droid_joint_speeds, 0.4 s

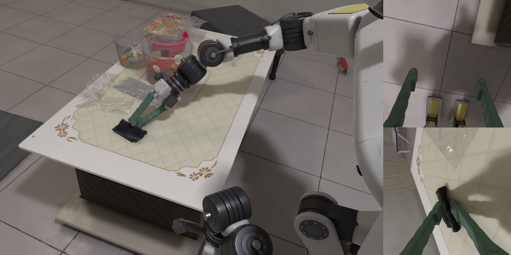R joints 103 50 -75 82 -28 6 141, 816 -252 424, 50 62 -60, -26 -56 -79, 14. L joints 43 3 -42 119 0 -113 42, 429 67 331, 0 0 -100, 0 -100 0, 124. Torso joints 10. Camera 380 464 1097, 25 -73 -64, -93 -37 7

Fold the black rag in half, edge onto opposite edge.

[0.12, 0.06, -0.22, 0.04, 0.12, 0.05, 0.09, 0.88, 0.00, 0.00, 0.00, 0.00, 0.00, 0.00, 0.00, 0.00, -0.001]
